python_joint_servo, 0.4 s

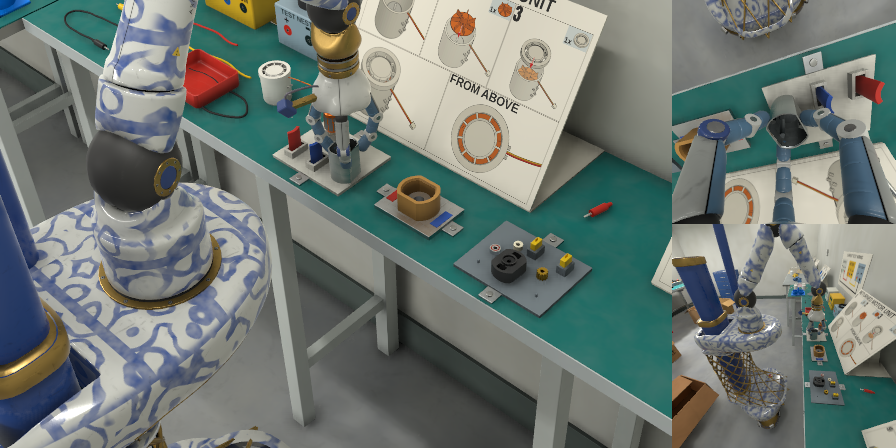R joints -12 25 -8 124 7 30 -44, 434 34 58, 1 0 -100, 72 69 1, 39, tips 0 -27 146, 25 15 147, -23 13 146. Torso joints 519. Base. Camera -404 -877 1031, 49 55 -67, 71 -70 -7
arm.servo_j([-0.213, 0.441, -0.140, 2.167, 0.114, 0.529, -0.771])
arm.gripper.move(0.039)
arm.move_thumb(0.000, -0.027, 0.146)
arm.move_index(0.025, 0.015, 0.147)
arm.move_middle(-0.023, 0.013, 0.146)
torso.move(0.519)
base.move(0.000, 0.000, 0.000)

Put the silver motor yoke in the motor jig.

arm.servo_j([-0.233, 0.390, -0.195, 2.161, 0.139, 0.586, -0.629])
arm.gripper.move(0.024)
arm.move_thumb(0.000, -0.018, 0.143)
arm.move_index(0.011, 0.007, 0.142)
arm.move_middle(-0.012, 0.008, 0.142)
